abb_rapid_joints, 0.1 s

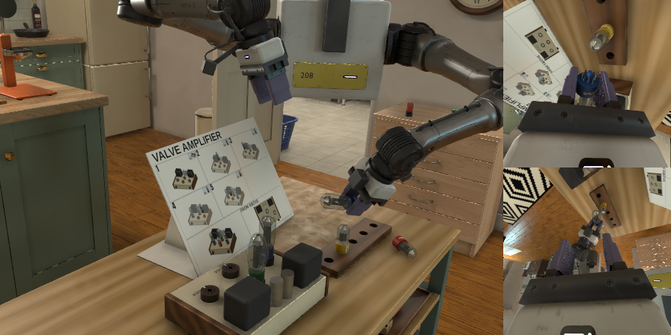R joints 111 45 -103 96 118 -74 -70, 546 -185 412, 1 36 -93, -88 -44 -17, 48. L joints 80 24 -103 92 111 -60 -10, 467 10 157, -32 -40 -86, 85 28 -45, 30. Torso joints 351. Base. Camera 1469 -243 602, -94 2 -34, 1 100 4
T_ROB_R: MoveAbsJ [111.0,44.7,-103.5,96.2,118.5,-73.9,-70.1], vmax, fine, tool0;
T_ROB_R: g_MoveTo 48.0;
T_ROB_L: MoveAbsJ [80.3,24.3,-103.1,92.0,110.8,-59.8,-10.4], vmax, fine, tool0;
T_ROB_L: g_MoveTo 30.4;
Set_torso [351.3];
Set_base [0.0,0.0,0.0];

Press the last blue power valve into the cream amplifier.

T_ROB_R: MoveAbsJ [110.5,50.9,-99.0,102.3,121.1,-73.4,-83.3], vmax, fine, tool0;
T_ROB_L: MoveAbsJ [77.0,21.9,-97.0,87.2,117.3,-62.6,-24.8], vmax, fine, tool0;
T_ROB_L: g_MoveTo 0.0;
Set_base [-0.1,-0.1,0.0];
